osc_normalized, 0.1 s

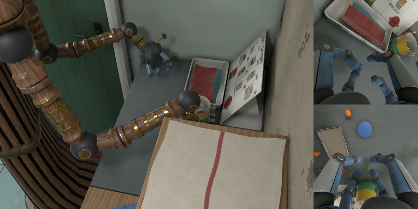R 603 -378 927, 0 -1 -100, -26 96 -1, 46, tips 0 -33 179, 32 0 179, 0 33 179, -32 0 179. L 652 114 906, 52 -42 -74, 53 -52 67, 27, tips 0 19 171, 34 0 132, 0 -27 179, -34 0 132. Base. Camera 324 -1169 2155, 13 65 -75, 96 -27 -6

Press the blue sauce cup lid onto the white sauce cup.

[-0.001, -0.002, 0.002, -0.004, 0.003, -0.001, 0.53, 0.000, -0.011, 0.000, 0.010, -0.001, -0.004, 0.000, 0.000, 0.000, -0.013, 0.000, -0.003, -0.002, -0.002, 0.002, 0.000, 0.000, 0.000, 0.73, 0.000, 0.000, 0.000, 0.000, 0.000, 0.000, 0.000, 0.000, 0.000, 0.000, 0.000, 0.000, 0.000, 0.000, 0.000]
